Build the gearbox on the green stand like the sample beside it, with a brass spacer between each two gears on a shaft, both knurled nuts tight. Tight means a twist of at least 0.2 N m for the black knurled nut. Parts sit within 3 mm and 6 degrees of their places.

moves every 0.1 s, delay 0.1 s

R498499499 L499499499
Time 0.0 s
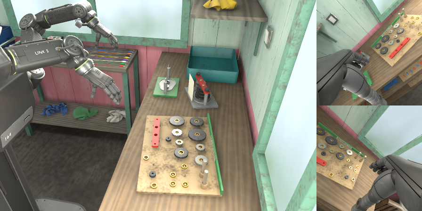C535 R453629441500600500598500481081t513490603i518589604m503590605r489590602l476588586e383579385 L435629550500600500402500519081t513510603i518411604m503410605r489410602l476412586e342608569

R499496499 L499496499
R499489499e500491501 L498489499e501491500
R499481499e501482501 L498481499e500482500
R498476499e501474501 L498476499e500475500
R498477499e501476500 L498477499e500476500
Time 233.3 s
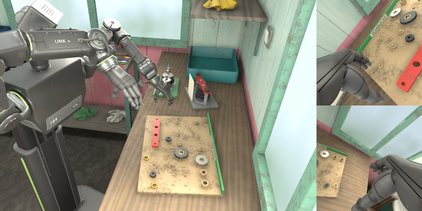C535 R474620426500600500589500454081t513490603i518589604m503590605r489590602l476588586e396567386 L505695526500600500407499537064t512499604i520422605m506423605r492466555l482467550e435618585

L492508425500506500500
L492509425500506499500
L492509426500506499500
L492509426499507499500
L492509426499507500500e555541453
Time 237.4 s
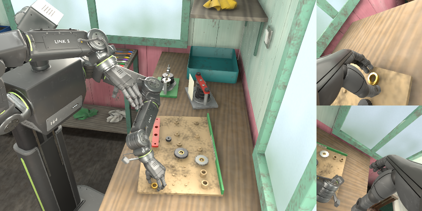C535 R474620425500600500589500454081t513490603i518589604m503590605r489590602l476588586e395567386 L496718418500600500423500564036t513485604i520436605m505436605r492466556l482467550e490661507

Lt500501500i500500501m500500501r500499500l501500500
L499500500t499509502i500497501m500496501r500500501
Lt499512502i501495501m501495501
Lt500501501i501500501m500500501l500500501
Lt500495500i500504500m500504500
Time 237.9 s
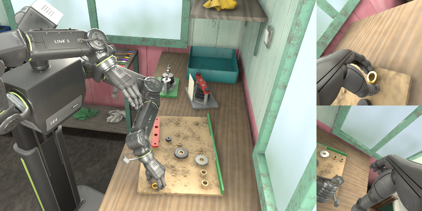C535 R474620426500600500589500454081t513490603i518589604m503590605r489590602l476588586e396567386 L496718418500600500423500564033t513483604i520438605m505437605r492466555l482467550e489662507

Li500505500m500505500
Lt500494500i500506500m500505500
Lt500498500i500503500
Lt501487497i499507498m500506498r500500499l500500499
Lt502476491i498513496m499511495r500500497l500500498
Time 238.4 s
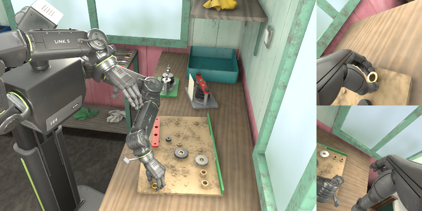C535 R474620426500600500589500454081t513490603i518589604m503590605r489590602l476588586e396567386 L496718418500600500423500564023t513478605i520442606m505443606r492466555l482467550e489662507

Lt502476491m499511495
L500500500t502478492l501500498
L499497500t502480493r500500498l501500498
L499494500t502481493m501510497r500500498
L499486502t502482494i499509497m501509497r500500498l500500498e504490501
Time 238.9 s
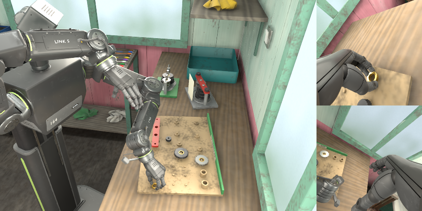C535 R474620425500600500589500454081t513490603i518589604m503590605r489590602l476588586e396567386 L496718418500600500423500564018t513475604i520445605m504444604r492466552l483467547e489662507

L500479505t501484495i499508498m500508498r500500498l500500498
L500478514500499500500t501485495m500507497r500500498
L501481525500498500500t501487496i499507498r500500498l500500498
L502485539500497500500t501488497m500506498r500499498l500499498
L504488551500496500500t501489497i499506499
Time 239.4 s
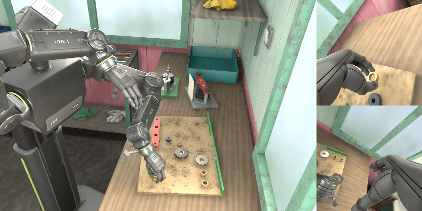C535 R474620425500600500589500454081t513490603i518589604m503590605r489590602l476588586e395567386 L496711423500600500422500563019t513475604i520444605m505444605r492467549l482467544e491658511

L505490561500495500500
L505490567501494500500r500499499l500499499e492486563
L505489571501494500500t501489497m500505498e487482566
L504489572501494500500t501490497i499505498e482479567
L504489573501494500500t501491497r499499499e475479568
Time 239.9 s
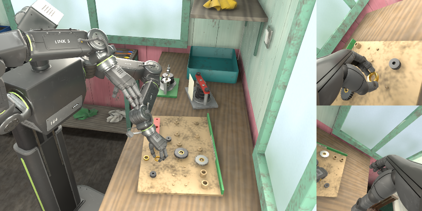C535 R474620426500600500589500454081t513490603i518589604m503590605r489590602l476588586e395567386 L499707448500600500418500557019t513476604i520444606m505444605r492465547l482465543e489653534

L504489573501494500500e469477566
L505489572500494500500t501488497
L505489572500494500500t501483495i499508498m500507497r500499500
L505489572500494500500t502481494i499509498m500509497
L504489572501494500500
